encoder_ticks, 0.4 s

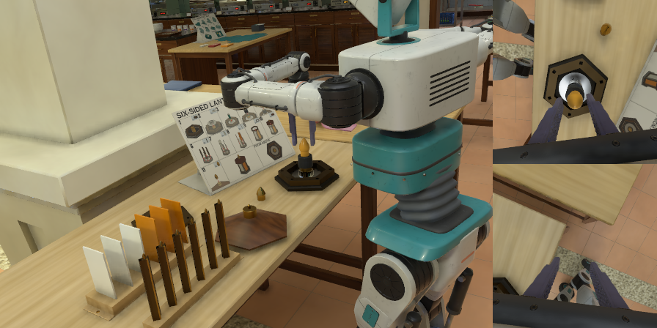R joints 88 85 -83 128 -87 94 101, 330 -360 973, 0 0 -100, -85 -53 0, 62. L joints 89 10 -88 90 89 -92 21, 432 -16 960, 0 0 -100, 85 52 0, 48. Torso joints 387. Base. Camera -614 1001 1502, 74 -55 -38, -63 -77 -11
3047,3013,1098,3500,1053,3115,3195,62,3063,2164,1050,3071,3065,1002,2290,48,387,0,0,2048

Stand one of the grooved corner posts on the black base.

3050,3012,1100,3500,1055,3118,3197,62,3128,2235,1111,3147,3139,928,2299,34,385,0,0,2048
